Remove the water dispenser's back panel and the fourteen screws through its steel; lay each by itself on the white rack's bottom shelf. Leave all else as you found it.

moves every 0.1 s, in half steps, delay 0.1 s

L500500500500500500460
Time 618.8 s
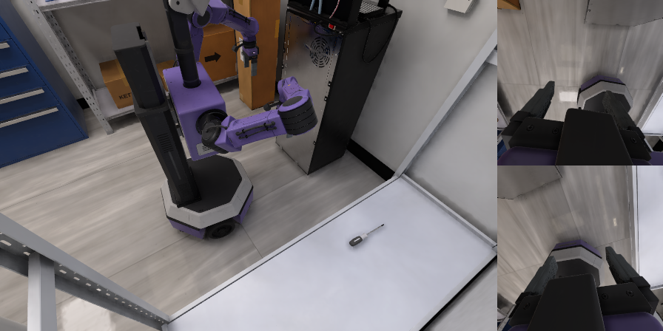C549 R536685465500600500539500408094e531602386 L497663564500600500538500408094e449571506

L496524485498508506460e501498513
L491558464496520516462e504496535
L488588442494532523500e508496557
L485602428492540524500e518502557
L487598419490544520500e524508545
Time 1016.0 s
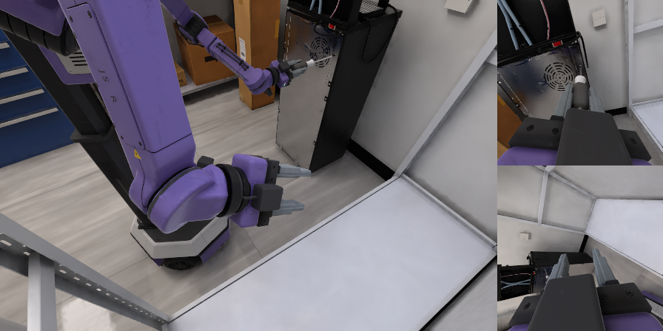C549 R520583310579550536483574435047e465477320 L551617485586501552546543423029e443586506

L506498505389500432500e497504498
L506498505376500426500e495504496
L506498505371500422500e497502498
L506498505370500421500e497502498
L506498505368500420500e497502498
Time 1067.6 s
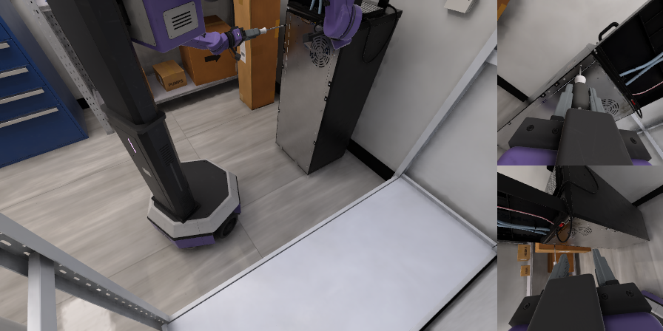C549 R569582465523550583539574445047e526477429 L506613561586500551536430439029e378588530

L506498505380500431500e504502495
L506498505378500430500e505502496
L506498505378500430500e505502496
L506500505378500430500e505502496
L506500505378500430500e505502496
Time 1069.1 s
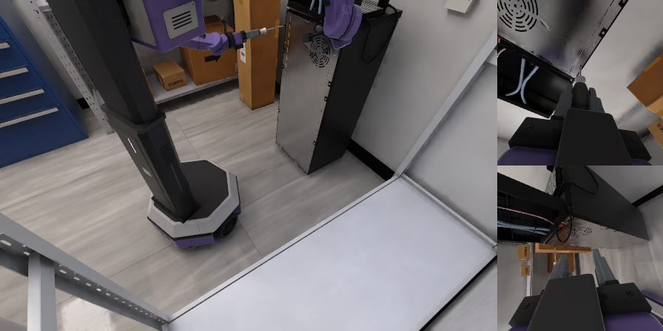C549 R569582465523550583539574445047e527477429 L505612561586499551455545577029e378590527

L502500501
L498500499467500481500
L497500498505500504500
L498500499532500518500
L498500499560500536500e499500502
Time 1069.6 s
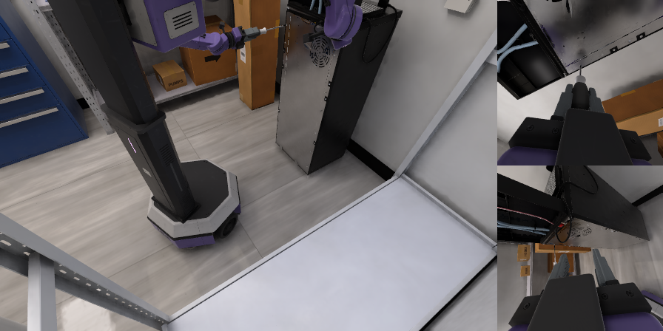C549 R570583465523550583539574445047e526477429 L505612561586500552468577554029e378590527

L498500499589500551500
L498500499606500562500e500500500
L500500500616502569500
L502500501617502570500e500500500
L502500501619500571500
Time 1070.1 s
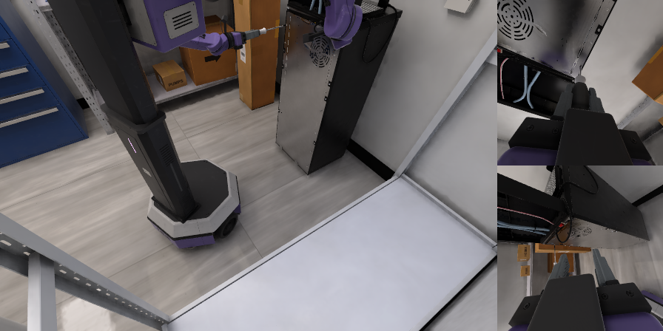C549 R570583465523550583539574445047e526477429 L505612561586499551450516585029e377590528

L500500500620500569500e500500500
L500500500622500570500
L502500501622500570500e499498502
L500500500620500569500
L500500500619500571500e500500500
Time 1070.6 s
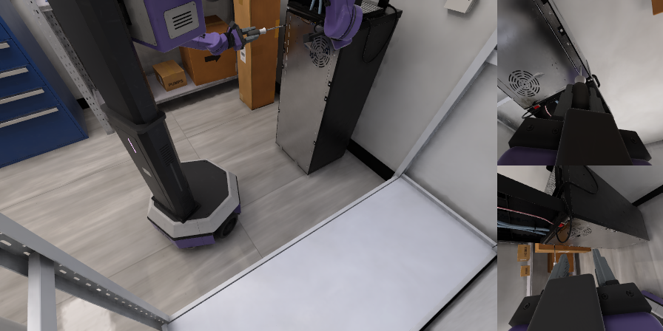C549 R570583465523550583539574445047e527477429 L505613561586499550464428560029e377589528

L500500500619500571500
L500500500621500572500e500500500
L502500501622500570500
L500500500622500570500e500500500
L500500500620500569500
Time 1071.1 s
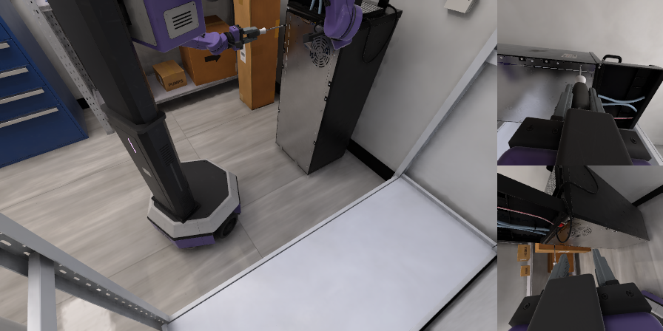C549 R570583465523550583539574445047e527477429 L505613561586500550505400492029e377589529

L500500500620500569500e500498503
L500500500620500569500
L500500500622500570500e502498504
L500500500622500570500
L500498500621500572500e502498504
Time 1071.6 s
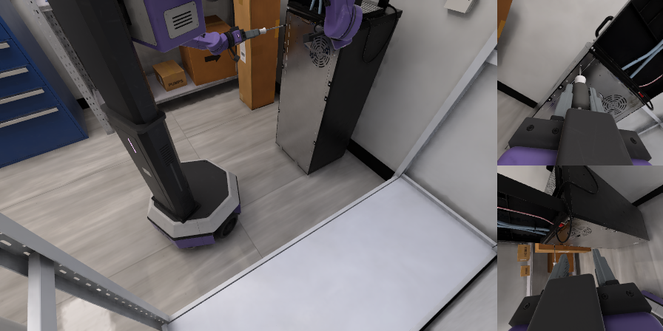C549 R570583465523550583539574445047e527477429 L505613561586500551546459422029e377588530

L502498501619500571500
L500500500619500571500e501496506
L502500501617500567500
L503500502595500556500e505498504
L506500505570500540500
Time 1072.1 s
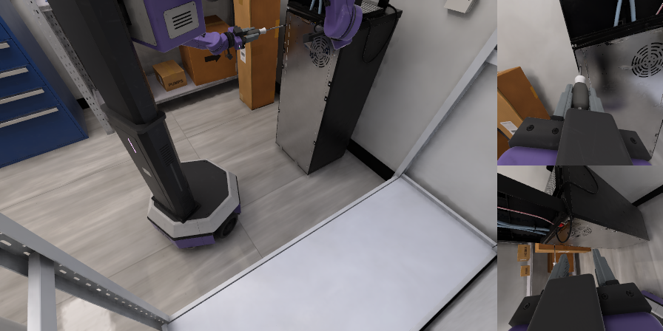C549 R570583465523550583539574445047e527477429 L505613561586501552545549425029e378588531

L505500504540500524500
hold
hold
hold
hold
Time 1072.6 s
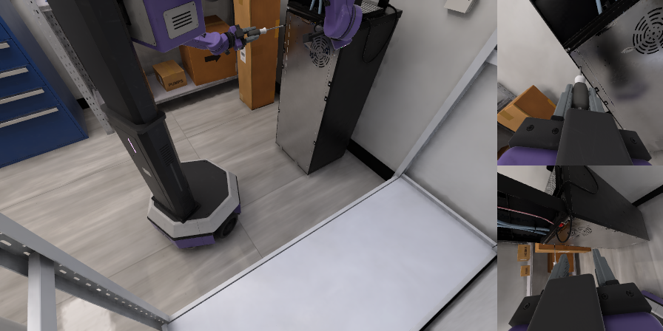C549 R570583465523550583539574445047e527477429 L505613561586500552536571440029e378587531

hold
L505498504460500476500
L506498505421500453500e504502495
L506498505389500435500e503504492
L506498505375500427500e501506491
L506498505370500424500e503506492
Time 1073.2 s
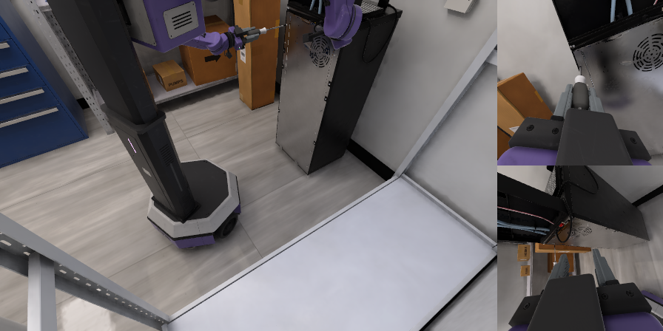C549 R570582465523550583539574445047e527477429 L505613561586500551546542422029e378587531

L506498505367500421500e503504492
L506500505367500421500e505504494
L506498505367500421500e505504494
L506498505367500421500e504504495
L506498505368500423500e504504495
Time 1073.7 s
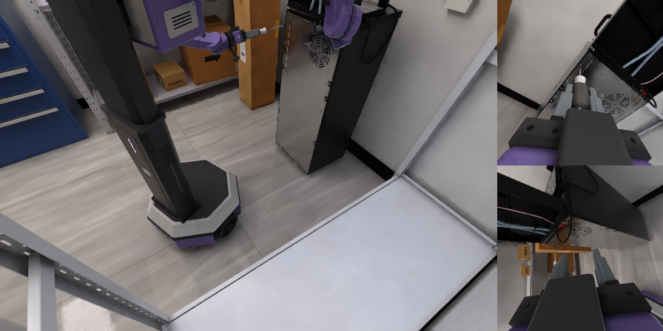C549 R570582465523550583539574445047e527477429 L505613561586500550542445428029e378588530

L506498505368498423500e506502495
L508498503366498423500e506502495
L506498505366498423500e506502495
L506500505366500423500e506502495
L506500505367500421500e505502496
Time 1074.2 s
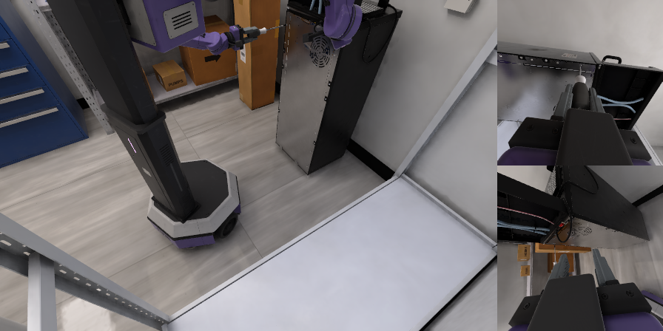C549 R569582465523550583539574445047e527477429 L505612561586500550498400503029e378589529

L506500505366500423500e505502496
L506500505366500423500e505502496
L506500505367500424500e505502496
L506500505367500424500e505502496
L506500505367500424500e505502496
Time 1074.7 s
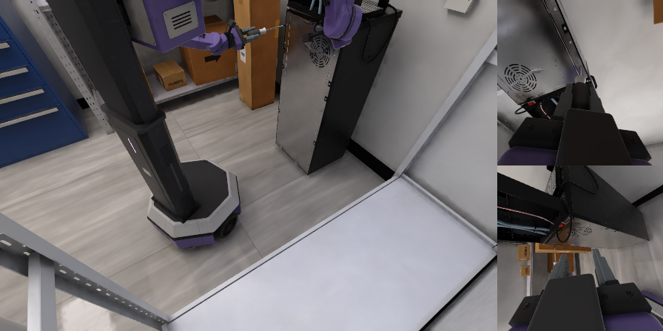C549 R569582465523550583539574445047e527477429 L505612561586499550455452576029e378589528

L506500505366500423500e505502496
L506500505366500423500e505502496
L506500505366500423500e504502498
L506500505374500429500e504502498
L502500501413500450500
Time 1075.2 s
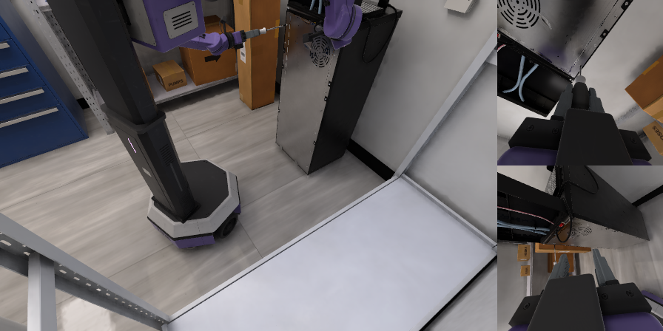C549 R570582465523550583539574445047e527477429 L505612561586499551456550575029e378590527

L498500499460500476500
L497500498502500501500
L498500499529500518500
L498500499560500536500e500500500
L498500499587500550500
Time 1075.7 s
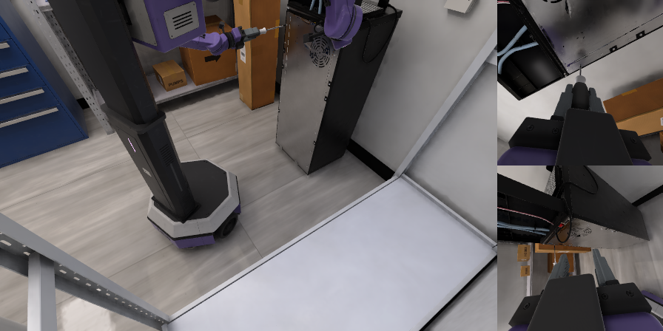C549 R570583465523550583539574445047e526477429 L505612561586499552467576556029e377590527

L500500500606500562500e500500500
L500500500616500569500
L500500500619500571500e500500500
L502500501620500569500
L502500501620500569500e501500498
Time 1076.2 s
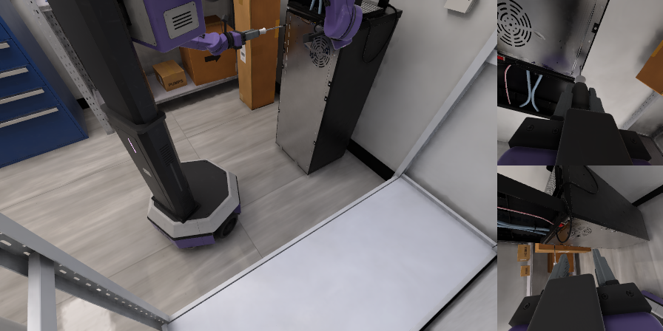C549 R570583465523550583539574445047e527477429 L505612561586499551449506586029e377590528

L500500500620500569500
L500500500621500572500e500500500
L500500500622500570500
L500500500620500569500e500500500
L500500500620500569500
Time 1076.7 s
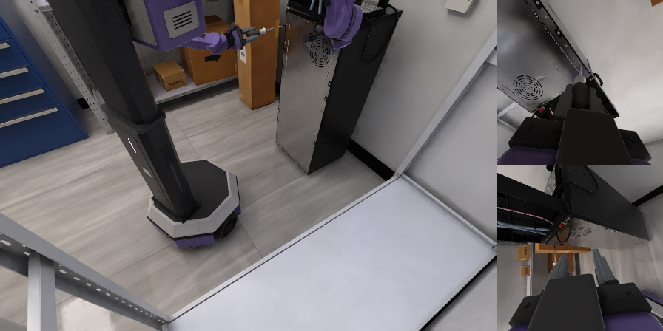C549 R570583465523550583539574445047e527477429 L505613561586499550465428560029e377589528

L500500500619500571500e500502500
L502498501621500572500
L500500500621500572500e502500501
L500500500622500570500
L500500500620500569500e502500501
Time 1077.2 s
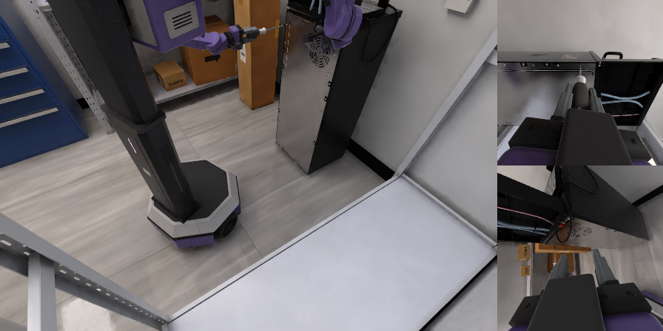C549 R570583465523550583539574445047e527477429 L505612561586500550514404476029e377589529

L502500501620500569500
L500500500620500569500e500498503
L500500500622500570500
L500500500622500570500e502498504
L500500500622500570500
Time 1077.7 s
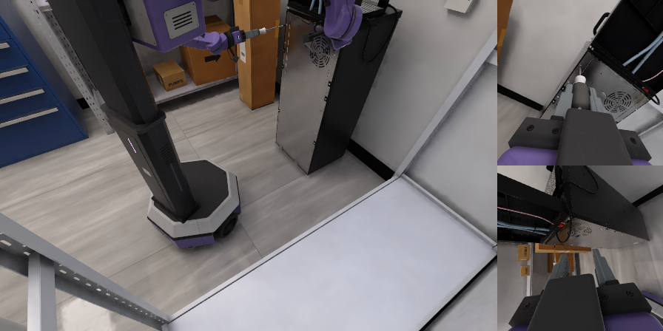C549 R570583465523550583539574445047e526477429 L505613561586501551548467419029e377589529

L500500500621500572500e502498504
L502498501616500569500
L503500502595500556500
L506500505570500540500e508498503
L506500505540500524500
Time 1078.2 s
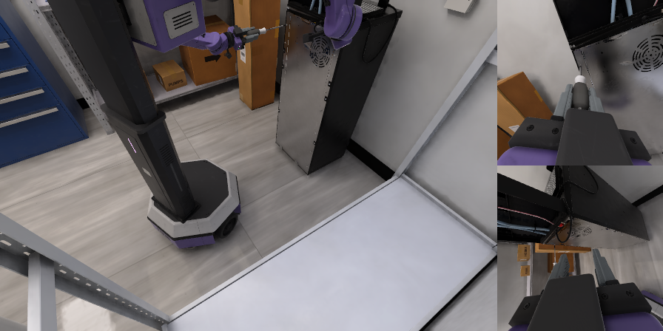C549 R570583465523550583539574445047e526477429 L505613561586501552543556429029e378588531

hold
hold
hold
hold
hold
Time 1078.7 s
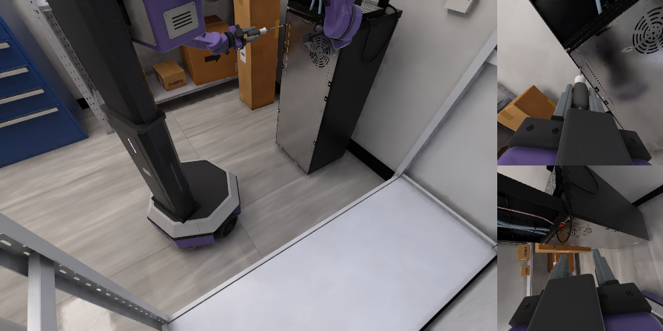C549 R570582465523550583539574445047e526477429 L505613561586501552536571440029e378588531

L505500504460500476500
L506500505421500453500e505502496
L506500505387500434500e505504494
L506498505375500427500e503504492
L506498505370500424500e503504492
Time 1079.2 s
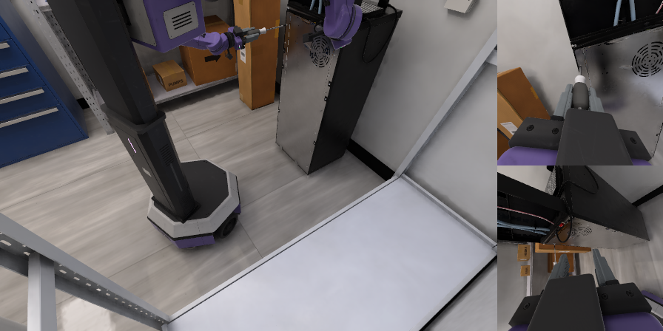C549 R569582465523550583539574445047e526477429 L505613561586501551548533419029e378588530

L508498503368500423500e505504494
L506498505367500421500e505504494
L506498505367500421500e504504495
L506498505367500421500e504502495
L506498505367498421500e506502495
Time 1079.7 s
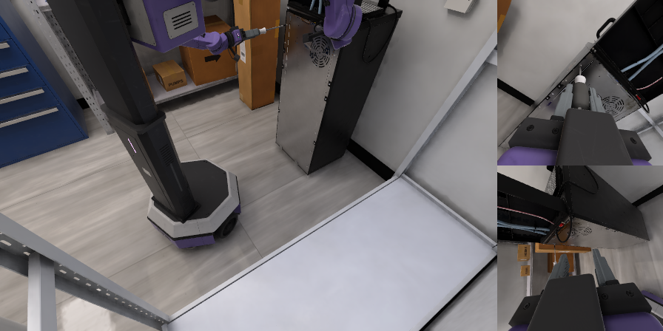C549 R569582465523550583539574445047e527477429 L505613561586501550539437433029e377589529

L506498505367500421500e506502495
L506498505367500421500e506502495
L506500505368500423500e505504496
L506498505367498424500e505504496
L506498505367500424500e505502496
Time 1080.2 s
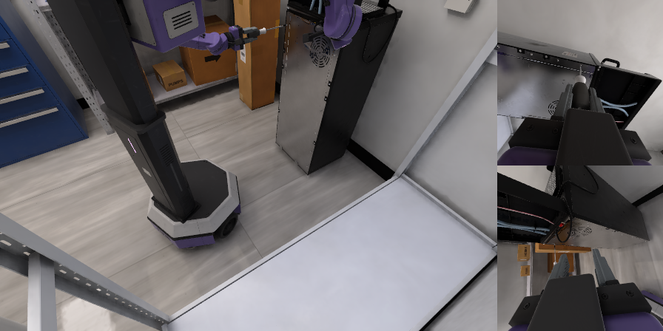C549 R570582465523550583539574445047e527477429 L505613561586500550493401512029e377589528

L506498505366500423500e505502496
L506500505366500423500e505502496
L506500505366500423500e507502497
L506500505366500423500e507502497
L506500505367500424500e507502497
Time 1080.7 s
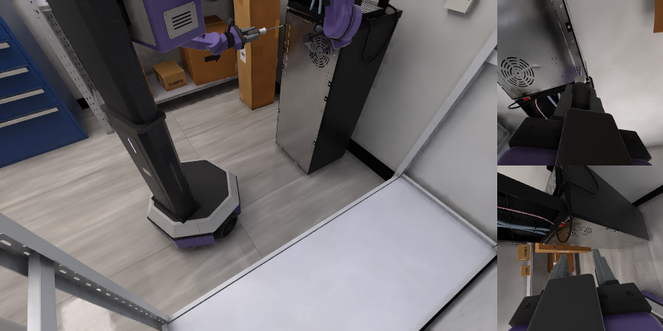C549 R569582465523550583539574445047e527477429 L505612561586499550453461579029e377590528

L506500505367500424500e507502497
L506500505366500423500e507500497
L508500503366500423500e507500497
L508500503374500429500e504500498
L502500501415500451500
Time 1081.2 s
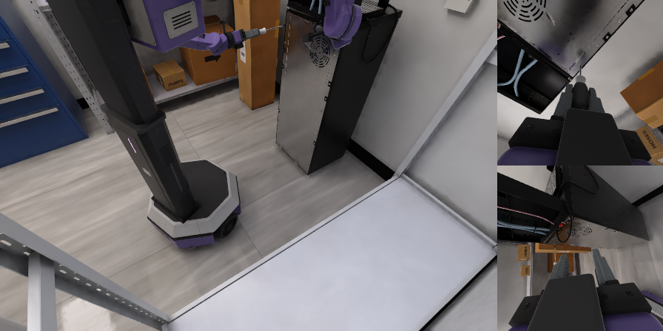C549 R569582465523550583539574445047e527477429 L505612561586499551459559570029e377590527

L498500499460500476500
L498500499502500501500
L498500499527500517500
L498500499559500535500e498500499
L498500499587500550500
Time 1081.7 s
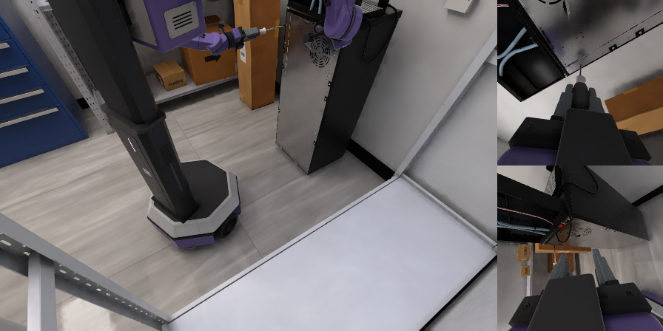C549 R570583465523550583539574445047e527477429 L505612561586499552465573559029e377590527

L498500499608500563500e498502499
L500500500616500569500
L500500500619500571500e500500500
L502500501620500569500
L502500501620500569500e500500500
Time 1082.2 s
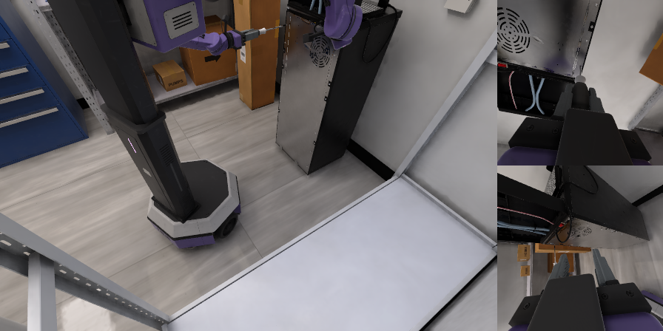C549 R570583465523550583539574445047e526477429 L505612561586499551449497586029e377590527

L502500501620500569500
L502500501619500571500e498502499
L500500500621500572500
L498500499622500570500e498500499
L498500499622500570500
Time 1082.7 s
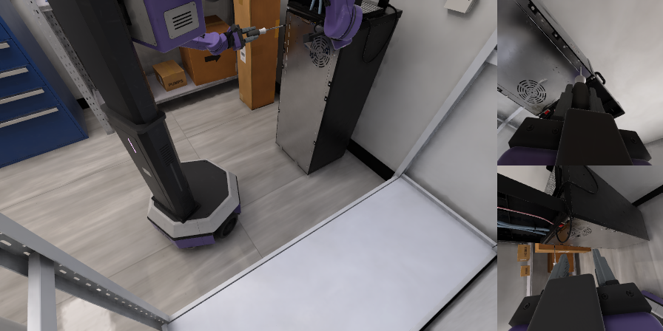C549 R570583465523550583539574445047e526477429 L505612561586500550472417547029e377590528

L500500500620500569500e500500500
L502500501620500569500
L500500500619500571500e500500500
L500500500621500572500
L500500500621500572500e502498501
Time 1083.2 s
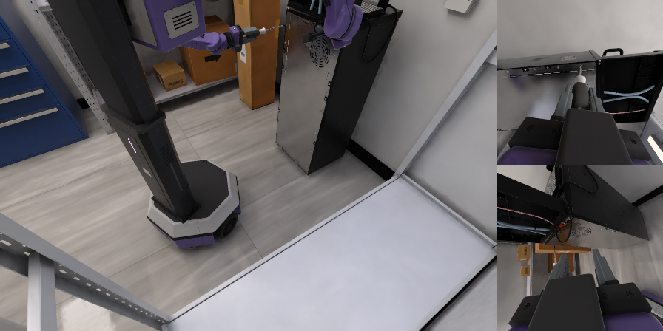C549 R570583465523550583539574445047e526477429 L505613561586500550519407469029e376589528

L502500501622500570500
L502500501620500569500e500500503
L500498500620500569500
L500498500619500571500e500498503
L500498500621500572500
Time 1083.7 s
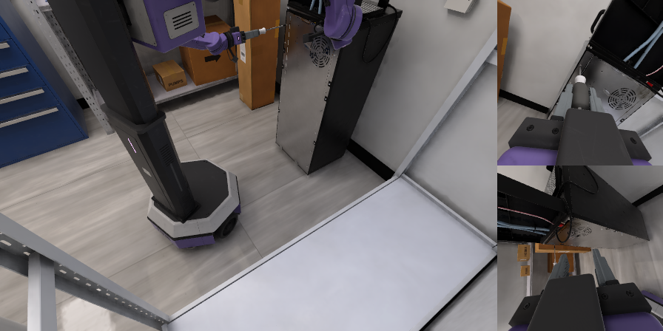C549 R570583465523550583539574445047e526477429 L505613561586501551550476416029e377589529

L500500500622500570500e502496504
L502500501619500568500
L503500502595500556500e505498504
L506500505568500542500
L505500504540500524500
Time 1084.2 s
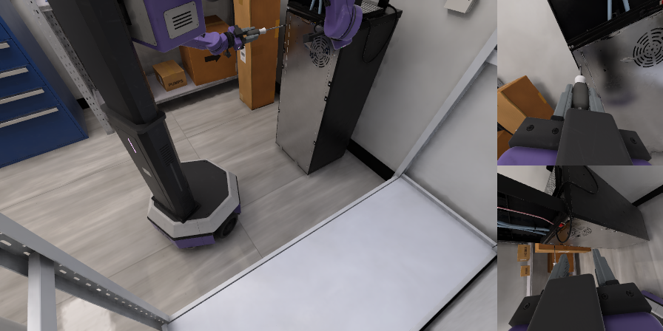C549 R570583465523550583539574445047e527477429 L505613561586501552543556429029e377588530

L505500504
hold
hold
hold
L505500504460500476500e502502497
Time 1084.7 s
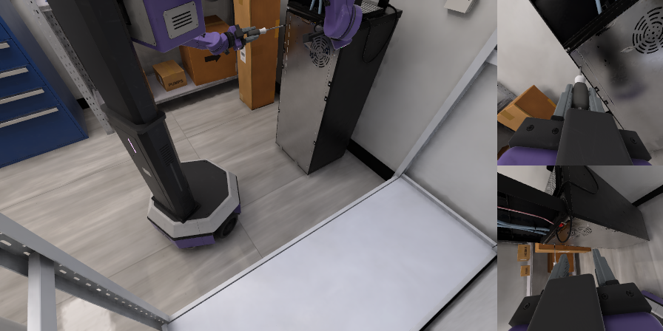C549 R570583465523550583539574445047e527477429 L505612561586501552536572440029e378588530

L506500505421502453500
L506500505387500434500e503504492
L506498505375500427500e503504492
L506498505370500424500e504506491
L506498505368500423500e503504492
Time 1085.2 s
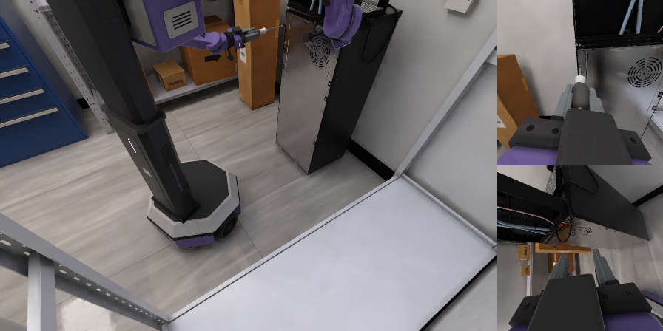C549 R569582465523550583539574445047e527477429 L505613561586501551550524416029e377588530

L506500505367500421500e505504494
L506498505367500421500e506504495
L506498505367498421500e505504496
L506498505368498423500e505502496
L506498505367498421500e505502496
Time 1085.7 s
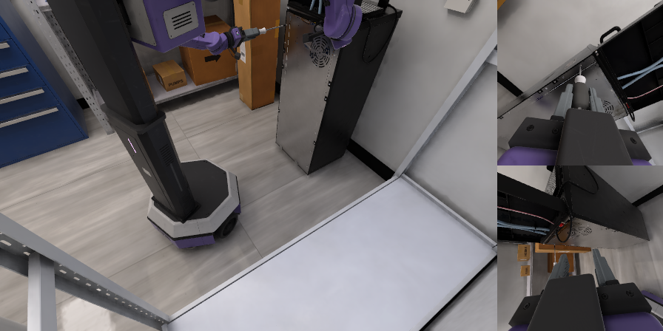C549 R570582465523550583539574445047e527477429 L505613561586501550532422446029e377589528

L506500505367500421500e505502496
L506498505367500421500e505502496
L506498505367500424500e505502496
L506498505367500424500e505502496
L506500505366500423500e505502496
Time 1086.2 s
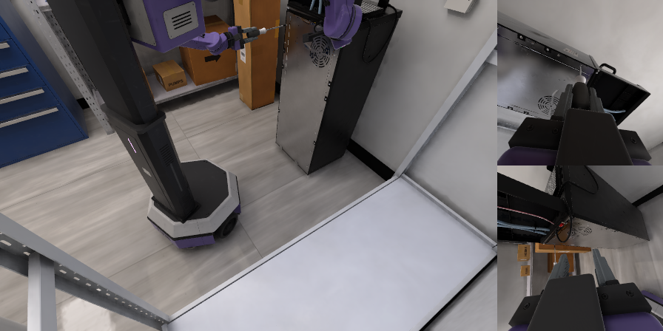C549 R569582465523550583539574445047e526477429 L505612561586500550483406529029e377590528

L506500505366498423500e507502497
L506500505366500423500e507502497
L506500505367500424500e507502497
L506502505367500424500e507502497
L506502505367500424500e507500497
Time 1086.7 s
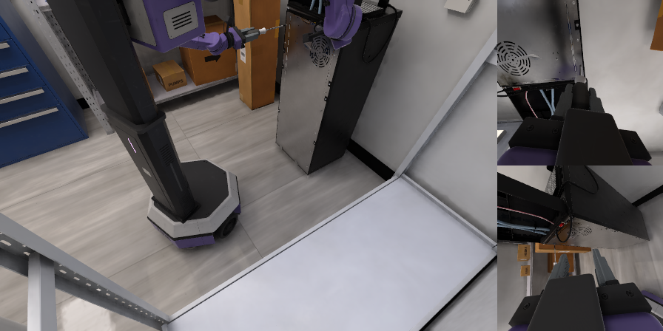C549 R569582465523550583539574445047e527477429 L505612561586499551450481584029e377590527

L506502505366500423500e506500499
L506500505366500423500e506500499
L506500505374500429500e504502498
L502500501413500450500
L498500499460500476500
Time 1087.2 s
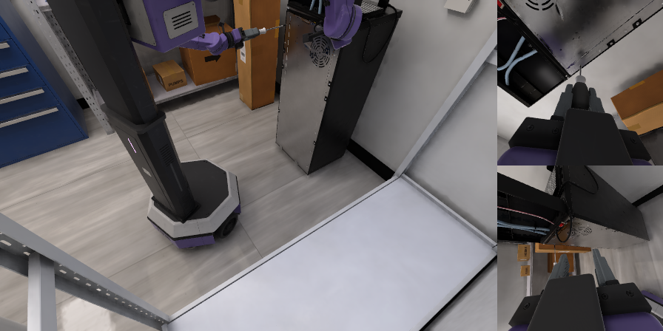C549 R569582465523550583539574445047e527477429 L505612561586500551465572559029e377590526

L498500499502500501500
L498500499529500518500
L498500499560500536500e499500502
L498500499587500550500
L500500500606500562500e498500499
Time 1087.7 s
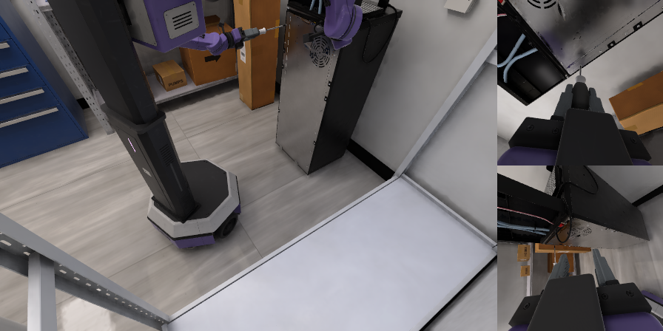C549 R570583465523550583539574445047e526477429 L505612561586499552461564566029e377590527

L500500500616500569500
L500500500619500571500e498500499
L502500501619500571500
L502500501619500571500e500500500
L502500501619500571500
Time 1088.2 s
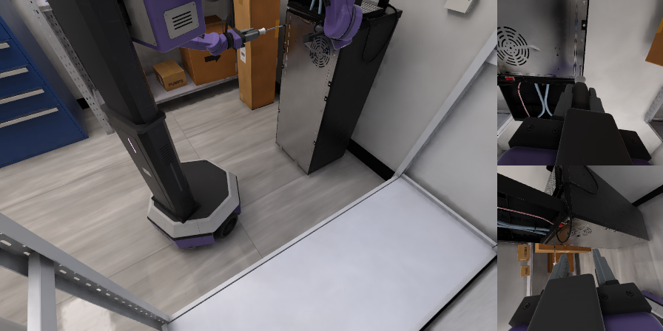C549 R570583465523550583539574445047e526477429 L504612560586499551450478584029e376590527

L502500501622500570500e500500497
L502500501622500570500
L500500500622500570500e500502497
L500500500620500569500
L499500502619500571500e500500500
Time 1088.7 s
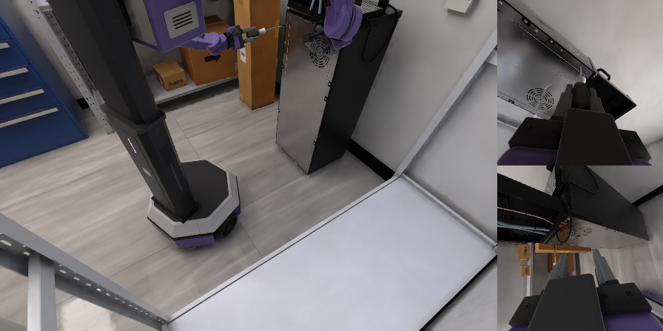C549 R570583465523550583539574445047e527477429 L504612560586500550481407532029e376590527

L500500503619500571500
L500500500620500569500e500500500
L500500500622500570500
L502500501622500570500e502500501
L500500500622500570500
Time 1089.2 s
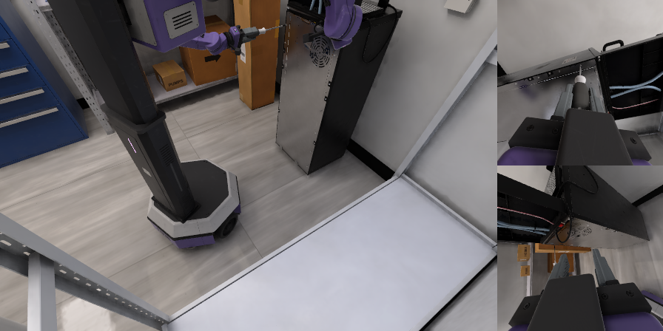C549 R570583465523550583539574445047e527477429 L504613561586501550528416454029e376590528

L500500500620500569500e502500501
L500500500620500569500
L500498500619500571500e502498504
L502498501621500572500
L502500501622500570500e502498504
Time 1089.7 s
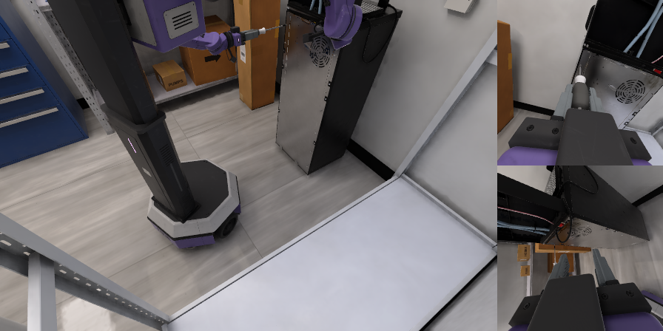C549 R570583465523550583539574445047e526477429 L504613561586501551551495414029e376589529

L502500501617500567500
L503500502596500555500
L506500505570500540500
L505500504540500524500
hold
